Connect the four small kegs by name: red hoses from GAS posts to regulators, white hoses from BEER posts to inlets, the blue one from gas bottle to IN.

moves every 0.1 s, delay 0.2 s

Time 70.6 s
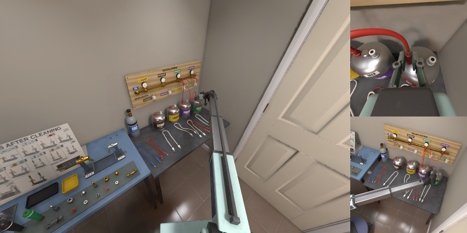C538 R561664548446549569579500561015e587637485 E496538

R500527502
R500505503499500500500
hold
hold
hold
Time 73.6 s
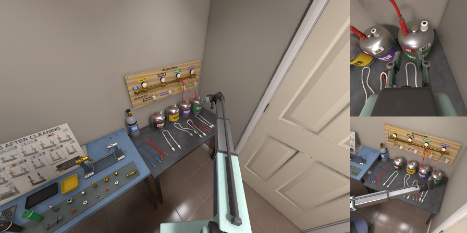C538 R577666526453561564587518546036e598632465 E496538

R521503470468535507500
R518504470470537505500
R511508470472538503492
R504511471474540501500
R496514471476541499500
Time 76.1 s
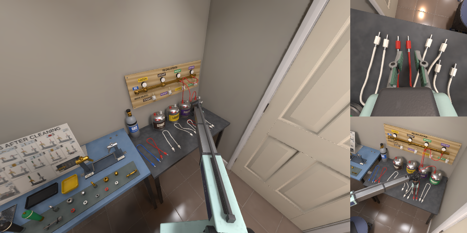C538 R575701470542585468439500421028e551650463 E496538

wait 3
R499500500
hold
hold
R501504498
R503508496
R506514493501499501500
R508517491
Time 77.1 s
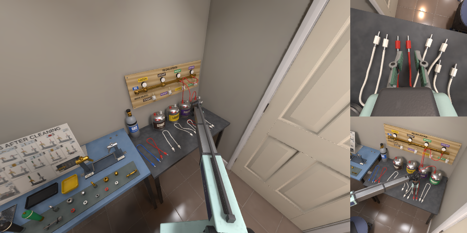C538 R575702470542585468439500421028e551651463 E496538

R509518490501499501500
R508517492
R506513494
R504508496500499500500
hold
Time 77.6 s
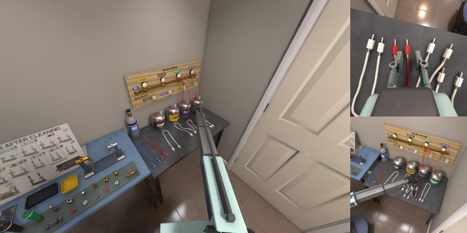C538 R579709466541586470440500420028e554656459 E496538

hold
R500501500
R501502500
R501503500
R502504500
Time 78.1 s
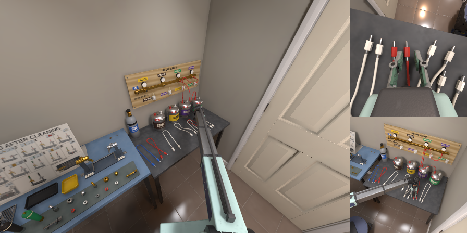C538 R579710466541586470441500420028e555658458 E496538

R503505499
R504506498
R503505498
hold
hold
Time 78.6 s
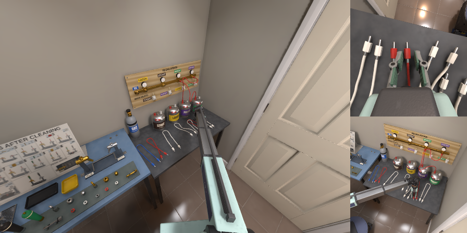C538 R581712465541586470441500420028e556660458 E496538

R500500500500500500472
hold
hold
hold
hold
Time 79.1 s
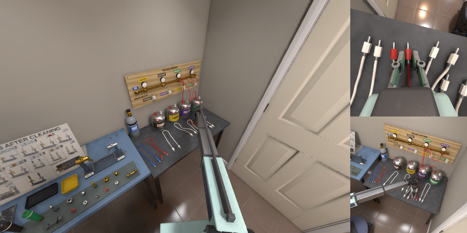C538 R581713465541586470441500420015e556661457 E496538

R499497500
R499494500
R498488501
R498483502
R497480502
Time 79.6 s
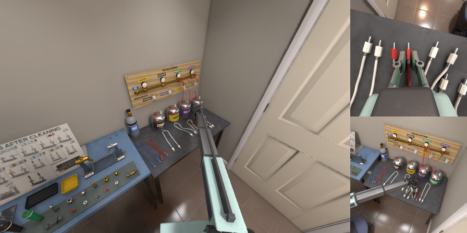C538 R581712465541586470441500420015e556660457 E496538

R498480502
R498485501
R499489501
R499494500
hold
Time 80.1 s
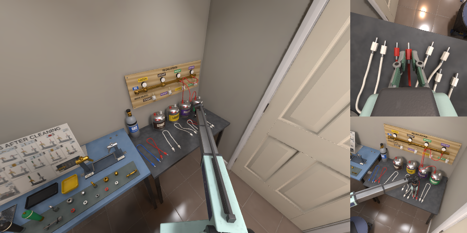C538 R580704466541586470441500419015e555653458 E496538

R500499500
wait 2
R497495503499498503500
R493490506499495506500
R487480512497490512500
R480472517496486518500
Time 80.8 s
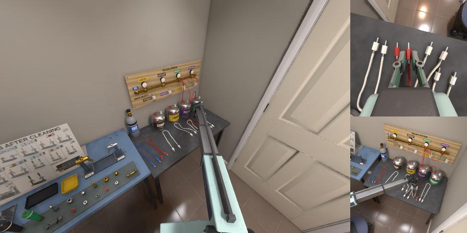C538 R579702466541586470441500419015e555651458 E496538

R474462524496481524500
R470456527496477528500
R468452529497474530500
R467452530499473530500
R466451530502473530500
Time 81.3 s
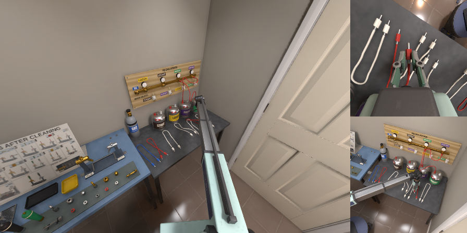C538 R570689474522594473464482409015e556636465 E496538

R467451529504473529500
R469450527506474528500
R473448524507476527500
R479445519509479525500
R485441514510481523500
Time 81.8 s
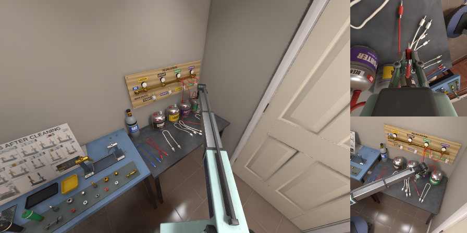C538 R556668487490597478514479403015e560615475 E496538

R490439509511484520500
R494436505512485519500
R496435503513487518500
R497435503513487518500
R497435503514488517500
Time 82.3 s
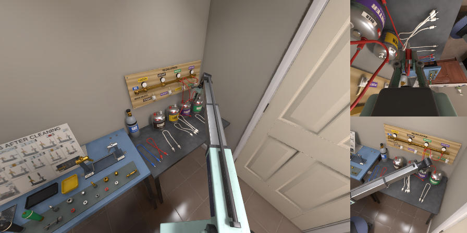C538 R549642493463592485545504411015e567594477 E496538

R497435503515488517500
R497434502515489516500
R497435502516489516500
R496437502517489515500
R494441500518489515500
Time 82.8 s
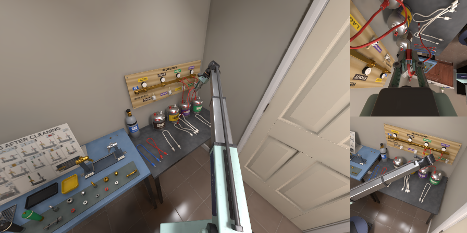C538 R548613494443582496556535425015e577573473 E496538

R490453492518488516500
R484468483519486517500
R475489471521483518500
R467506461523480519500
R461519453524479519500
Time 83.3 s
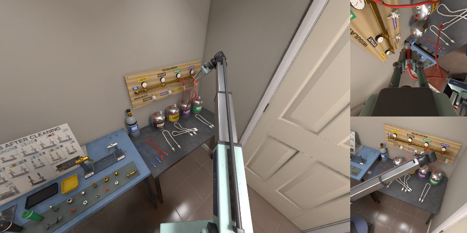C538 R544589493425566504556566449015e582559467 E496538

R459524449525479519500
R459526451525481519500
R459527458524483519500
R458526475520487516500
R457524495516491512500
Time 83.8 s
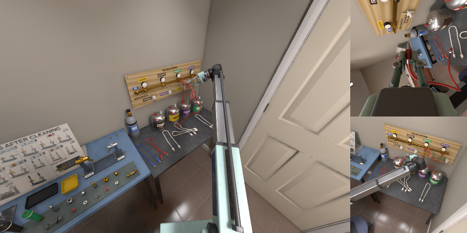C538 R528596473409542498542591495015e575579450 E496538

R457522519510495507500
R457520537505497504500
R458518549
R459516551
R463513548
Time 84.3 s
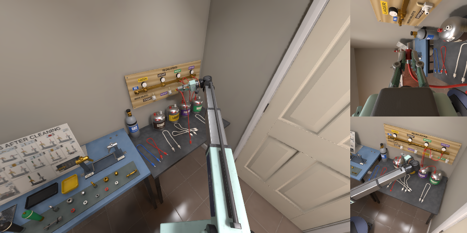C538 R509606472404526493524595521015e561596452 E496538

R467510542
R474505534
R480502526
R487500518
R492500512
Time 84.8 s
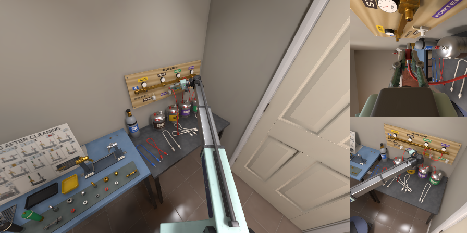C538 R493612492404526492524595521015e547601472 E496538

hold
R498500502
R499500500
hold
hold
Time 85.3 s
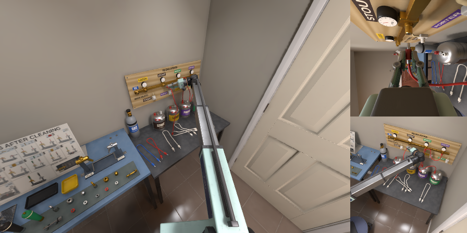C538 R489612498404526493524595521015e544601477 E496538

hold
hold
hold
hold
hold
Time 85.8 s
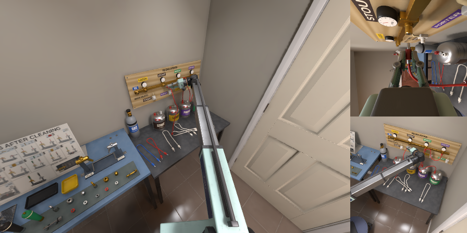C538 R489612498404526493524595521015e544601477 E496538

hold
R499500501
R497501503
R496501505
R495501506
R496500506
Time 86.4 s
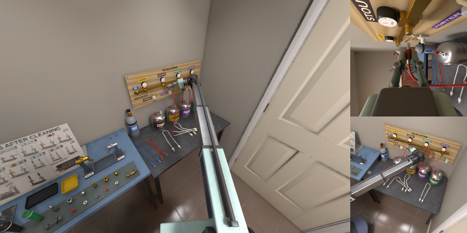C538 R488612498404526493524595521015e543601477 E496538

R496500505
R496500505
R496500505
R496500506
R496500506
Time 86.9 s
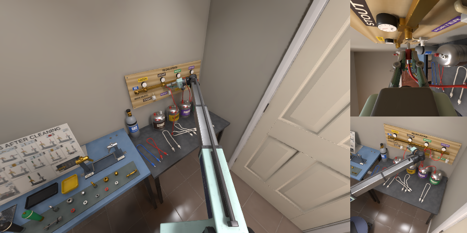C538 R486612501404526493524595521015e542601480 E496538

R496500506
R496500506
R496500506
R496500507500501500500
R495501509
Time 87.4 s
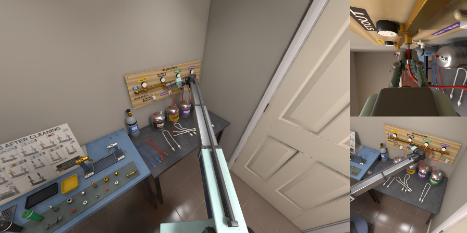C538 R485612503404526493524595521015e540601482 E496538

R495501510500502500500
R496502510500502500500
R496502511
R496502512500503500500
R495503513
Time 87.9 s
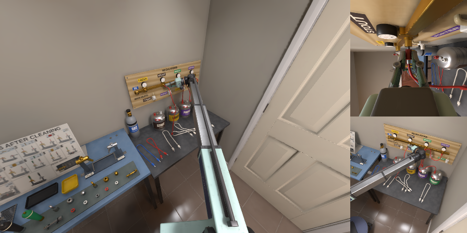C538 R484612505404526492524595521015e539601485 E496538

R494503515501504500500
R494503516
R493504518501505500500
R492504520
R491504521500505501500
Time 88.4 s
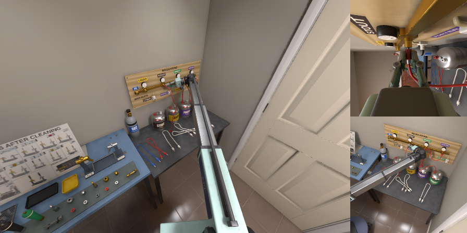C538 R483612506404526491524595521015e538601487 E496538

R491505520
R491505519
R490506518
R490506519
hold
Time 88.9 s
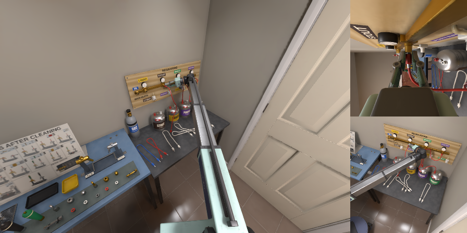C538 R482612509404525493523595520015e537602489 E496538

hold
R492506515
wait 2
R493506514
R495506512
R497506509
R499506505
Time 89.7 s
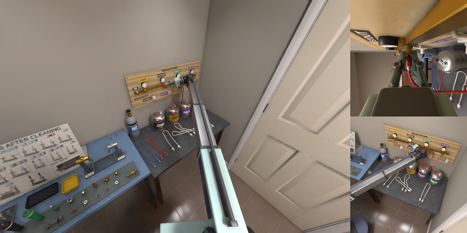C538 R481612510404525492523595520015e536602491 E496538

R502506501501504499500
R506506496
R509506492
R512506487
R515506483
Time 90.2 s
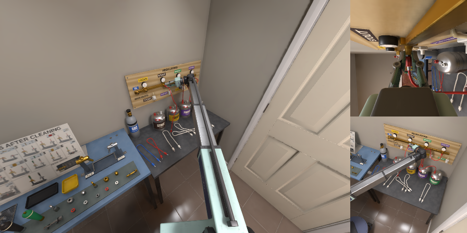C538 R482612509403525496523595521015e538602487 E496538

R516505481
R514502484
R510500486
R509500488
R508500490
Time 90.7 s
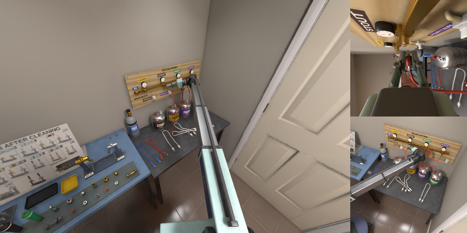C538 R487613503404526496525595521015e542602480 E496538

R506500492
R504500494
hold
hold
hold
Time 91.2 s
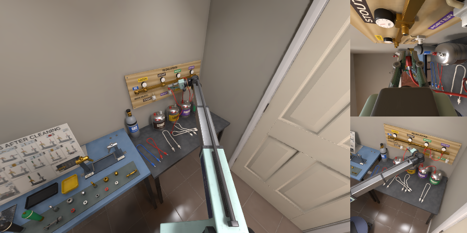C538 R490614498404526496525595521015e545602476 E496538

hold
hold
hold
R499499501499500500500
R497499503498500499500
R494498507497500498500
